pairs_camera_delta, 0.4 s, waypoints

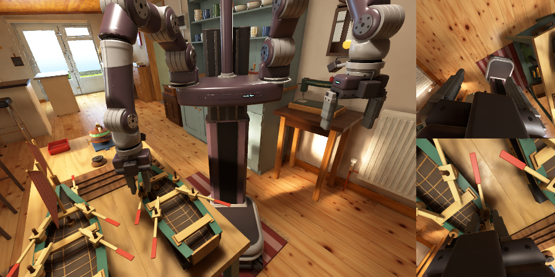R -207 151 577, 6 89 45, -98 13 -13, 32. L 361 -39 489, 6 89 46, -100 3 7, 94. Base. Camera 519, -6 -89 -46

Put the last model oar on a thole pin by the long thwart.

R: position x=-23 y=-31 z=-5 rotation rx=+0.6 ry=+9.5 rz=+5.0 | L: position x=+0 y=+0 z=+0 rotation rx=-0.1 ry=+0.0 rz=+0.0
